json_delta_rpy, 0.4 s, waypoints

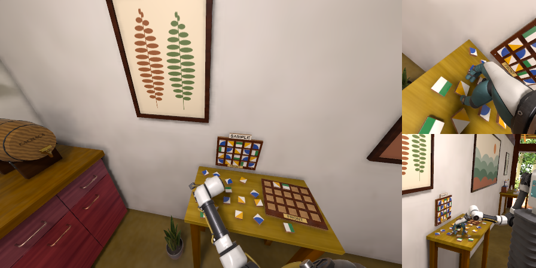R 497 -295 36, 0 0 -100, 90 -44 0, 45, tips 15 17 124, 23 76 125, 6 77 126, -10 41 66, -21 39 60. Base. Camera 72 -42 730, 77 -37 -51, -43 -90 0

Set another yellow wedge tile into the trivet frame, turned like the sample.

{"arm": {"position": {"x": -0.8, "y": 0.0, "z": -19.1}, "grip": 0.37, "thumb": {"thumb_x": 0.0, "thumb_y": 5.1, "thumb_z": 0.0}, "index": {"index_x": 0.0, "index_y": -5.0, "index_z": 0.0}, "middle": {"middle_x": 0.0, "middle_y": -5.2, "middle_z": 0.0}, "ring": {"ring_x": 0.0, "ring_y": 0.0, "ring_z": -0.7}, "little": {"little_x": 0.0, "little_y": 1.0, "little_z": 0.0}}}
